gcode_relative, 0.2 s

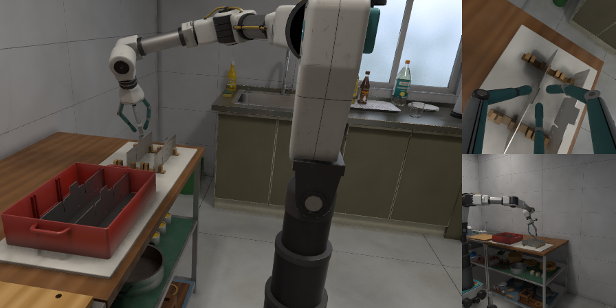R 599 -538 131, 1 -42 -91, -100 -2 0, 29, tips 0 -21 199, 18 10 200, -18 11 199. Base. Camera 75 670 551, 14 -92 -36, -98 -17 6

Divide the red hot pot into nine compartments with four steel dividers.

G91 G1 X-0.2 Y-0.1 Z-14.3 A0.0 B0.0 C0.0 S21.1
M100 (thumb) 0.0 3.9 0.0
M100 (index) -5.2 -2.0 -0.1
M100 (middle) 3.8 -1.8 0.3
